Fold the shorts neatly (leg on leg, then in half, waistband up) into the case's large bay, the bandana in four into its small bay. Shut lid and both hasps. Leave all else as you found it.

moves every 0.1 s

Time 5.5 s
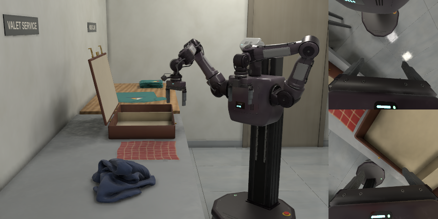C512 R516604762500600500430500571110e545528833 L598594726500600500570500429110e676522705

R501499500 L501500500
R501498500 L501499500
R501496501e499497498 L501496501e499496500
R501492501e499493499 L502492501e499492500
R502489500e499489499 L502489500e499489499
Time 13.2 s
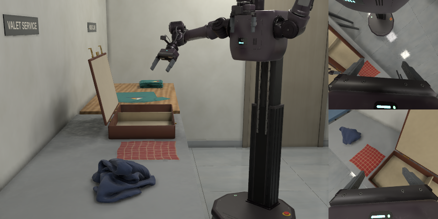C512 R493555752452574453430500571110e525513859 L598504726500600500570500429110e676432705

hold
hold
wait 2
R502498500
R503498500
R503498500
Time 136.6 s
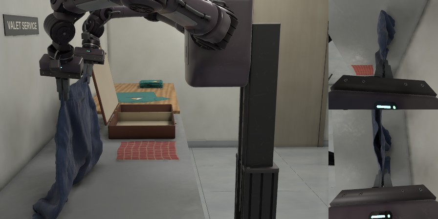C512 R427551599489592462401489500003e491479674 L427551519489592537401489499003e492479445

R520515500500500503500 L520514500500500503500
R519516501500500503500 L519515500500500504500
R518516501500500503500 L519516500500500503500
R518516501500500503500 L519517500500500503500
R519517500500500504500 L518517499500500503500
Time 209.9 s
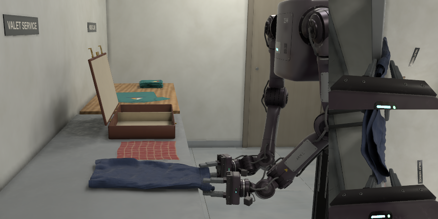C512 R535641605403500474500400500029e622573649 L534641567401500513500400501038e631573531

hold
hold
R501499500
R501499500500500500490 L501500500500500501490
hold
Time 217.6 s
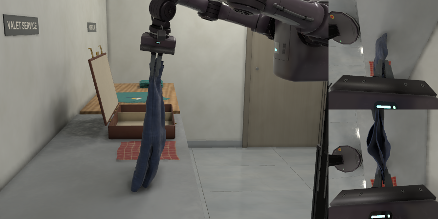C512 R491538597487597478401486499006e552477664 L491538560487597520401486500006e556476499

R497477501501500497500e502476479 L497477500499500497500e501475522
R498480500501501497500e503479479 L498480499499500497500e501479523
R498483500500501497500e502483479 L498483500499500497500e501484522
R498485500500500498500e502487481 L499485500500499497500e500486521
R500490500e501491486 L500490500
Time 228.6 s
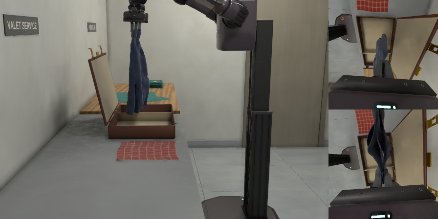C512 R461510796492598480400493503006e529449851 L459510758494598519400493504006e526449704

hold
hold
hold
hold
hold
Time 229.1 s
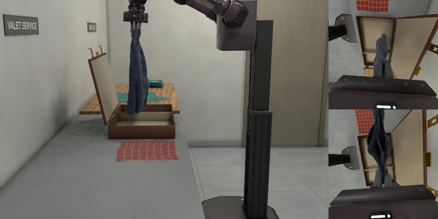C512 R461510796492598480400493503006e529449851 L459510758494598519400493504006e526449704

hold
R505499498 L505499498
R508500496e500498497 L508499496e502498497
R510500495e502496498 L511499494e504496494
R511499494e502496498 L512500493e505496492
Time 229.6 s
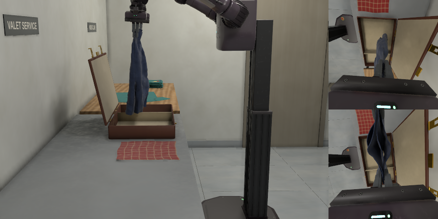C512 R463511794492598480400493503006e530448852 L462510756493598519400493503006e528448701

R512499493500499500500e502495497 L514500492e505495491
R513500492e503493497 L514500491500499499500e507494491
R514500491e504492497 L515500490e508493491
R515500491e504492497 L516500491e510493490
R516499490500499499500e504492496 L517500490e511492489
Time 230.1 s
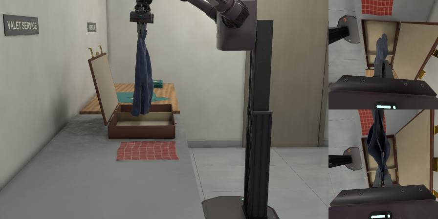C512 R470511789492598480400493502006e533444853 L469511751494598519400493503006e533444693

R517500490e504493496 L517500490500499500500e511493489
R516500490e502496498 L517500490e509496489
R516500490e500500499 L517500490500499499500e509496490
R516500491e499501499 L517500490e510495491
R516501492500499499500e499501499 L517501492e509497491
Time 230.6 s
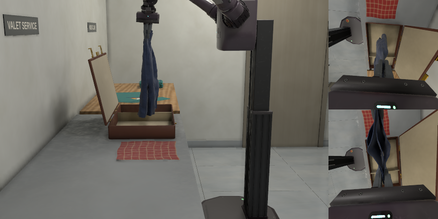C512 R478512783493598480400493501006e535441853 L478512745494598519400494501006e541440685

R516501493 L517501493
R515500493 L516500493500499499500
R514500495500499500500 L515500494
R514501496 L514501495
R513501497499499499500 L513501497500499500500
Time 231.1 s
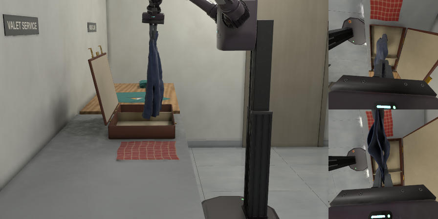C512 R485512779494598479400494500006e535442854 L485513742494598519400494500006e545441678

R511501499 L512501499
R511502501 L511502500500500499500
R510503501500500499500 L510502501
R510505501 L510504502500500499500
R510506501500500499500 L510506501500500499500
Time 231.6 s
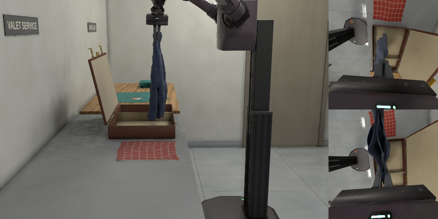C512 R490515779496598479400496499006e535443857 L490515741495598519400496499006e547443675

R510507501 L510507501500500498500
R510508501500500499500 L510508501
R509509501 L510509501
R509509501500500499500 L509509501500500499500
R509509501500500499500 L509509501
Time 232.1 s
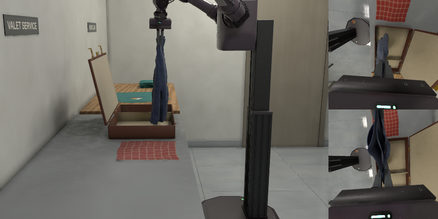C512 R494520779497598479400497499006e534445859 L495520742498598519400498499006e547445673

R508509501500500499500 L508510500500500499500
R508509501500500499500 L508510500500500499500e499501501
R508509501500500499500e499502499 L508509501500500499500e498501501
R507508501500500499500 L507507501500500499500
R506506501500500499500 L506507501
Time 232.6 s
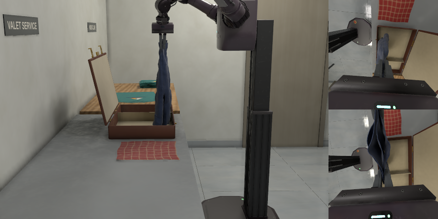C512 R498525779499598479400499499006e533447860 L498525741499598519400499499006e547447671

R505505501 L505506501500500499500
R504504501 L505504500
R504502501
hold
hold
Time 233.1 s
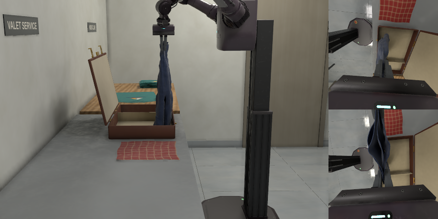C512 R499527779500598479400500499006e533448860 L499527741500598519400500499006e547448670

hold
hold
L501499501
R500498502 L501499502
L501498502
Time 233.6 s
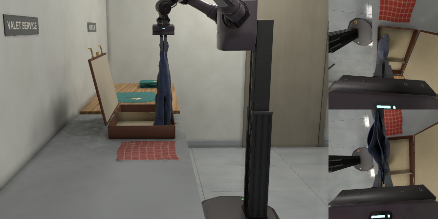C512 R498527779500598479400500499006e533448860 L499527742500598519400500499006e547448671

hold
hold
hold
hold
hold
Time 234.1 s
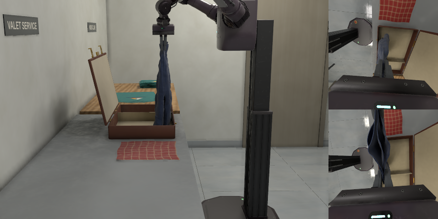C512 R498527779500598479400500499006e533448860 L499527742500598519400500499006e547448671

hold
hold
hold
hold
hold
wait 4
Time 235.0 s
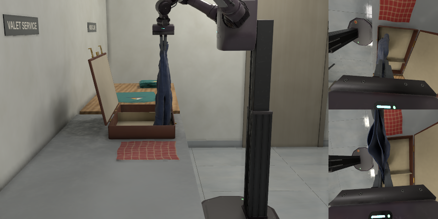C512 R498527779500598479400500499006e533448860 L499527742500598519400500499006e547448671

R503502501 L503502501
R505504501 L505505501
R507506501 L507507501
R508507500 L507507500
R507508500 L507507500
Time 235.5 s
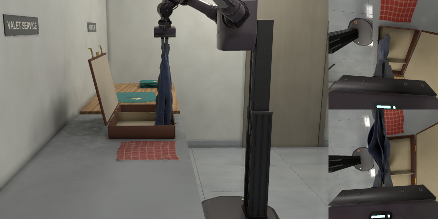C512 R501530779500598479400500499006e533450861 L501530742500598519400500499006e547449670

R504508501 L505507501
R502507501 L502507501
R499505501 L499506501
R496504501 L496504501
R493504501 L493504501
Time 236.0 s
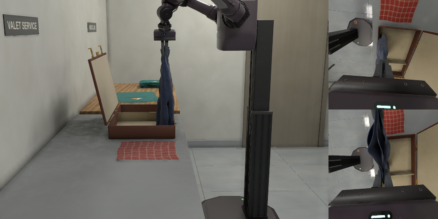C512 R500534779500598479400500499006e531452861 L500534742500598519400500499006e546451670

R490504501 L490504501
R489503502 L489503501
R488503501 L488503501e492498509
R488504500 L487504501e492498510
R487504501 L487504500
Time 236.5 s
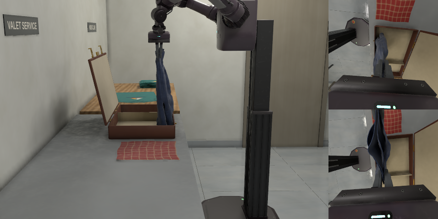C512 R492537779500598479400500499006e530453858 L493537742500598519400500499006e542451673

R486504501 L487504500
R487505501 L487505501
R487506501e496501490 L487506501
R487507501 L487507500
R488508501 L488509501
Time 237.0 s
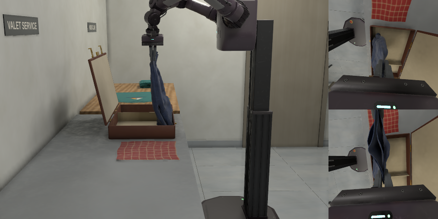C512 R484541779500598479400500499006e528454854 L484541741500598519400500499006e538452677

R488511501 L488510501500500501500
R487512501 L487511501
R487513500500500501500 L487513501
R486514501 L486515500500500501500
R486515501500500501500 L486515500
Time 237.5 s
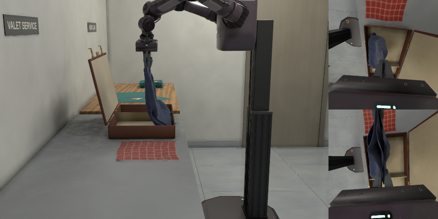C512 R476549779499598479400499499006e525459850 L476549742499598519400499499006e533456681

R486516501 L486515501500500501500
R486516501500500502500 L486515501500500502500
R486516501 L486516501
R487515501 L487516501500499501500
R487515501500500501500 L487515501e489515511
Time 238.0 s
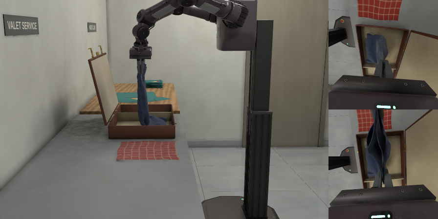C512 R467558780498598479400497499006e522465845 L467558742497598519400497499006e528461686

R487515501500500502500 L487515500500500502500e489516511
R487515500 L486516500
R486516501500500502500 L486516500500500502500
R485518501499500502500 L486517501500500502500
R485518501499500502500 L485518501500500502500
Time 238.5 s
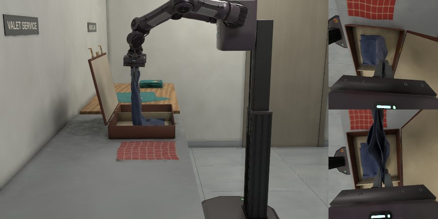C512 R458568779495598479400494499006e519472839 L458568742494598519400494499006e523468691

R485518501500500502500 L484519501500500502500
R484518501500500503500 L485519501500500502500
R485518500500500503500 L486518501500500503500
R486518501500500503500 L486517500e492522514
R487517501 L486517500500500503500
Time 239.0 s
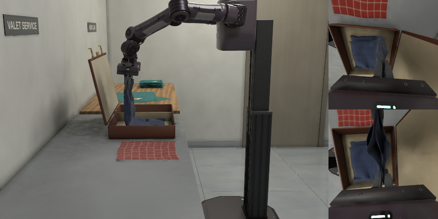C512 R449579779491597479400490499006e518481830 L449579742491598519400491499006e519477698

R488516501500500502500 L488517500
R489515501500500502500 L488515501499500502500
R490513502500501502500 L489513501499500502500
R492512502500501502500 L491511501500500502500
R494510502500500502500 L494509501500500502500
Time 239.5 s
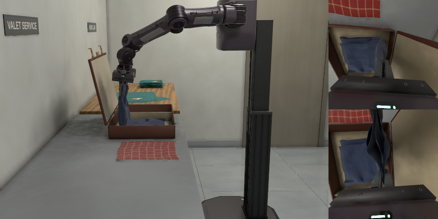C512 R441588779488597479401487499006e520492820 L442587742487597519401487499006e517485705

R497506501 L496507500
R501502501500500501500 L499503500
hold
L502498501
R505498503
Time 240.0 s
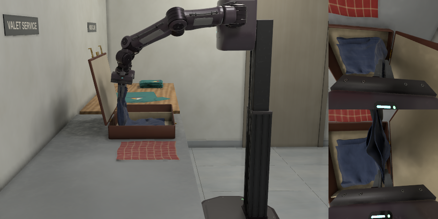C512 R440589779487597479401486499006e521496815 L440589742487597519401486499006e517488707

hold
hold
hold
L503499500
L504499500
L504499500
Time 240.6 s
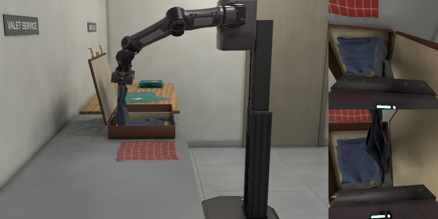C512 R440589779487597479401486499006e521496815 L441589742487597519401487500006e517488707

hold
hold
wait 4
R507500503500500501500 L505500501500500501500
R510502503 L508501501
R513503503 L510502500500500501500
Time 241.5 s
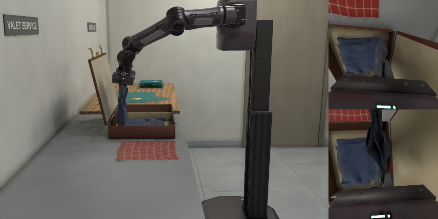C512 R441590779486597479401486499006e520495818 L442590742486597519401486499006e517487705

R514502502500500501500 L512503500500500501500
R514503502500500502500 L513504500500500502500
R515504502 L514504501
R516505501499500501500 L515505501500500501500
R516505501499500502500 L515506500500500502500
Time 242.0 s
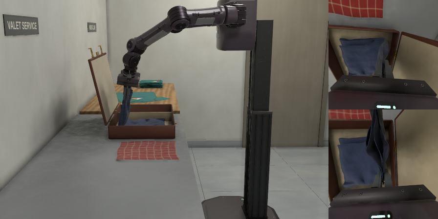C512 R447593779484596479401483499006e519491829 L448592742484597519401483499006e519487698

R517506501500500502500 L516506500
R517506501500500502500 L516506501500500502500
R517507501500500502500 L517507501500500502500
R517508502500500502500 L517508500500500502500
R518508501500500502500 L517508500500500502500e503502494
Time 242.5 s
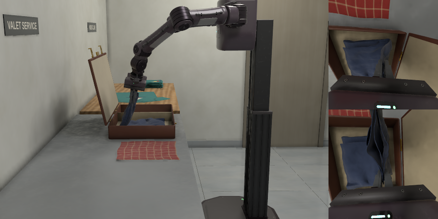C512 R456597779480596479402480499006e519491838 L457597741480596519402480499006e522488691

R517508501500500502500 L517508501500500502500e503501495
R516508501500500502500 L516507501500500503500
R516508501499500503500 L516508501500500503500e505511491
R515509501500500503500 L516509500500500503500e506515490
R515510501500500503500 L515510500500500503500
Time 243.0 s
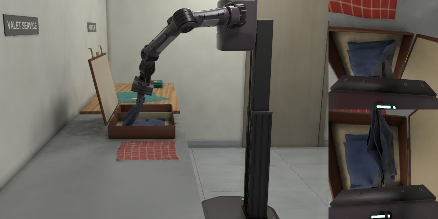C512 R464602779476595479403475499006e520493843 L465602741475595519403475499006e525491685

R516511501500500503500 L515511501500500503500
R517513501500500503500 L516512501500500503500
R517513501500500504500 L517513501500500504500
R517513501500500505500 L517513500500500505500
R516514501499500505500 L517514500500500505500
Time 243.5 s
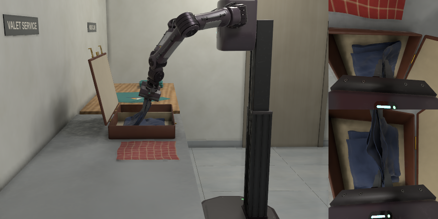C512 R473609779469593479405468499006e521497847 L473610741469593519405468499006e528495681

R515514500499500504500 L516514501500500504500
R515515501500500504500e505517504 L515514501500500504500e508517495
R515514501500500505500 L514513500500500505500
R514513501500500504500 L514513500500500504500
R513512501500500504500 L513513501500500504500
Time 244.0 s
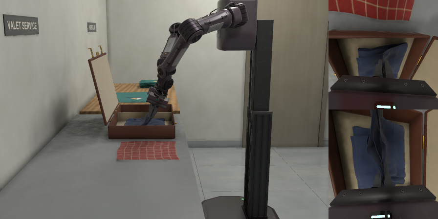C512 R480617779463590479408462499006e523504849 L480617741462591519408462499006e532502678

R512512500500500504500e505514502 L511512501500500504500
R511512500500500504500e507518504 L511511500500500504500e505512499
R510511501500500503500e506515503 L511511500500500503500e508515497
R510511502500500503500 L511512501500500503500e507515499
R510511501500500504500 L510511501500500504500
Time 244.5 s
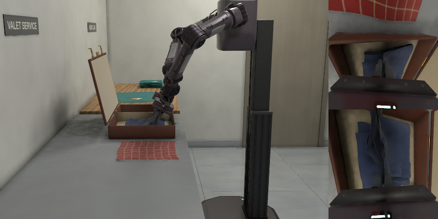C512 R486625780457588479411455499006e526511851 L487625741456588518410455499006e535509677

R510511500499500504500e506513501 L510510501500500504500
R508510500499500503500e507514502 L509510500500500503500
R507509501500500503500e506512501 L508509500500500503500e505510501
R506507501 L506507501e507511499
R505505501500500502500 L505505500500500502500e506509499
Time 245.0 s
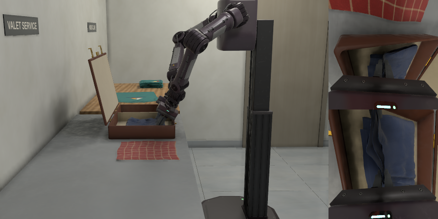C512 R490630780452585479413451499006e529517851 L491630741451585518413451499006e538514677

R504502500
L502500501
hold
hold
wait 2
L500499501
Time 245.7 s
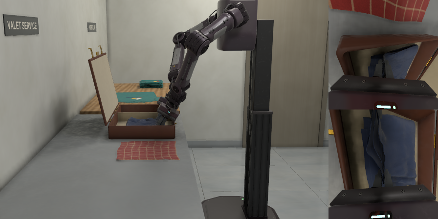C512 R491631780451585479414450499006e529518851 L491631741450585518414450499006e539515677

hold
L500499501
hold
hold
R501500500500500500522 L501499500500500500523
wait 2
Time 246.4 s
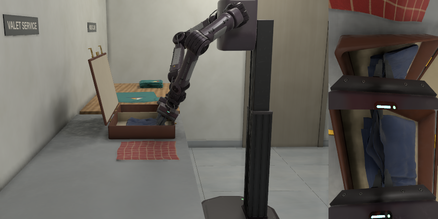C512 R491631779451585479413450499006e529518851 L491631741451585518413450499006e538515677

R501499501
L501499501
hold
hold
hold
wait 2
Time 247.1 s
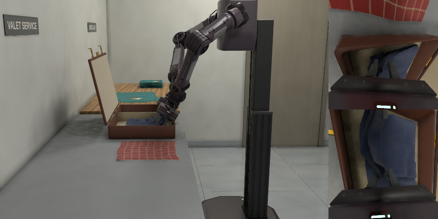C512 R491631779451585479413450499028e529518851 L491631742451585518413450499029e538515677

R504496501 L504496500
R507493502 L507493499
R509491503 L509490499
R511490504 L511489498
R511488504 L512488498
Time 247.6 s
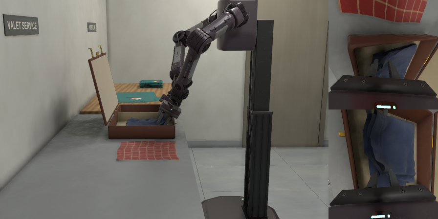C512 R495627781451585479413450499028e529516854 L495627741451585518413450499029e540513673

R510487503 L511487498
R508487504 L508487498
R506487504500500500522 L505487497500500500522
R502486505500500499500 L502485497
R499484505 L500484497500500499500
